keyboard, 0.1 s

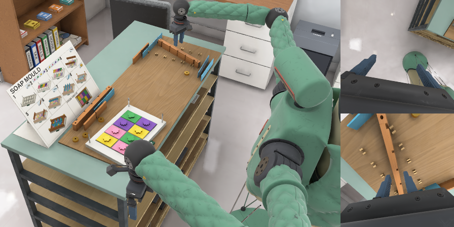R 102 1186 1845, -1 100 -1, -68 -1 -73, 34. L -42 1024 702, 0 100 0, 32 0 95, 110. Base. Camera 1289, 3 68 73, 100 -5 0

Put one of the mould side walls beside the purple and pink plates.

R> f6 w1
